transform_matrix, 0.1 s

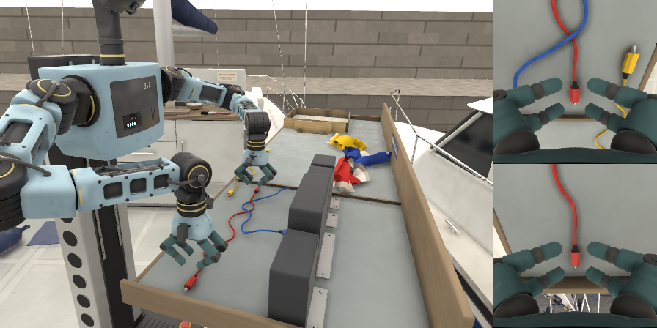R 393 -227 37, 0 1 -100, 100 0 0, 26, tips 19 -21 109, 19 21 109, -19 21 109, -19 -21 109. L 395 215 37, 0 0 -100, -100 0 0, 26, tips 19 21 109, 19 -21 109, -19 -21 109, -19 21 109. Base. Camera 680 -744 493, -29 89 -35, 95 32 1
right matrix: 0.001 1.000 -0.002 0.393 1.000 -0.001 0.008 -0.227 0.008 -0.002 -1.000 0.037; gripper: 0.026; thumb: 0.019 -0.021 0.109; index: 0.019 0.021 0.109; middle: -0.019 0.021 0.109; ring: -0.019 -0.021 0.109
left matrix: 0.001 -1.000 -0.002 0.395 -1.000 -0.001 -0.004 0.215 0.004 0.002 -1.000 0.037; gripper: 0.026; thumb: 0.019 0.021 0.109; index: 0.019 -0.021 0.109; middle: -0.019 -0.021 0.109; ring: -0.019 0.021 0.109
base: 0.000 0.000 0.000

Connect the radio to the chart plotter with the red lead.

right matrix: -0.004 1.000 -0.003 0.393 1.000 0.004 0.008 -0.227 0.008 -0.003 -1.000 0.031; index: 0.019 0.022 0.109; middle: -0.019 0.022 0.109
left matrix: -0.001 -1.000 0.000 0.395 -1.000 0.001 -0.004 0.215 0.004 0.000 -1.000 0.032; gripper: 0.025
